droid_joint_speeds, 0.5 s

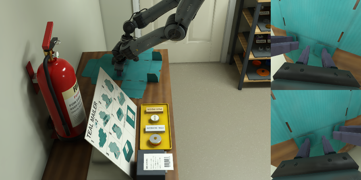R joints 14 -9 6 50 -20 -53 13, 489 -80 31, 16 36 -92, -4 93 36, 41. L joints 16 -10 -4 45 -17 -48 20, 488 18 30, 17 -37 -91, 3 93 -37, 42. Torso joints 762. Base. Camera 99 1301 1025, 18 -74 -65, -98 -18 -7

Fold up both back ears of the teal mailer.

[-0.38, 0.02, -0.11, 0.96, -0.02, -0.62, 0.16, 0.32, -0.38, 0.14, -0.21, 1.01, -0.10, -0.68, 0.33, 0.31, 0.001, 0.000, 0.000, 0.000]
